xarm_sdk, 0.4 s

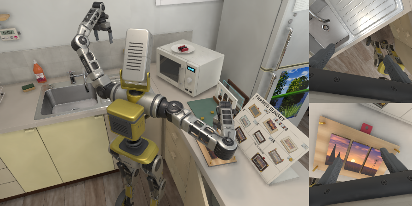R 244 -459 101, 2 -10 -99, -29 -95 9, 87. L 340 442 500, 0 0 -100, 0 -100 0, 110. Base. Camera -713 -527 1007, 70 39 -60, 48 -88 -1
right.set_servo_cartesian([244.1, -458.9, 100.8, 174.7, -3.1, -16.5])
right.set_gripper_position(670)
left.set_servo_cartesian([339.8, 441.8, 499.8, -180.0, 0.0, 0.0])
left.set_gripper_position(850)
base.move(0.0, 0.0, 0.0)

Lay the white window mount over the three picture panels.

right.set_servo_cartesian([324.5, -438.1, 121.7, 163.8, 0.2, 18.6])
